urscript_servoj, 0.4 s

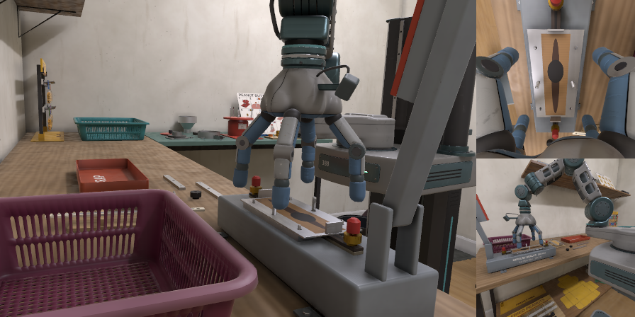R joints 8 -52 23 103 0 54 98, 501 248 113, 0 0 -100, 59 -81 0, 148, tips 0 -83 157, 83 0 158, 0 83 157, -84 0 157. Torso joints 533. Camera 871 664 230, -54 -83 -15, -84 54 3
servoj([0.1358, -0.9106, 0.3941, 1.7987, 0.0016, 0.9512, 1.7108])
rq_move(20)
set_thumb([0.000, -0.083, 0.157])
set_index([0.083, 0.000, 0.158])
set_middle([0.000, 0.083, 0.157])
set_ring([-0.084, 0.000, 0.157])
set_torso([0.533])

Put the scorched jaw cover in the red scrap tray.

servoj([0.1377, -0.9124, 0.4450, 1.8271, 0.0011, 0.8709, 1.7106])
set_thumb([0.000, -0.084, 0.157])
set_index([0.083, 0.000, 0.157])
set_middle([0.000, 0.084, 0.157])
set_ring([-0.083, 0.000, 0.157])
